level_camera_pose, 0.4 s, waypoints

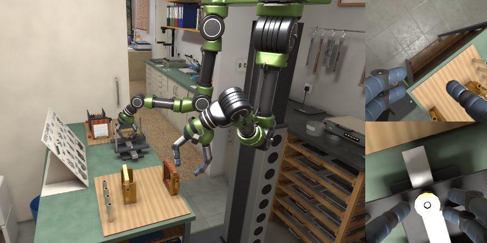R -300 654 1355, -4 99 15, 98 0 22, 39, tips 0 -27 145, 12 33 147, -12 26 147. L 33 421 675, -24 97 -10, -93 -20 30, 46, tips 0 32 145, 12 -31 147, -12 -31 147. Base. Camera 1605, 2 38 93, 100 -4 0
R425663589496599515598500522039t500500500i500500500m500500500 L508605419476597490407480530046t500500500i500500500m500500500 B500500500

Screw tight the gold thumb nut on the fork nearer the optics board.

R425664589490599512577500564036i500493500 L508605419476597490407480531046
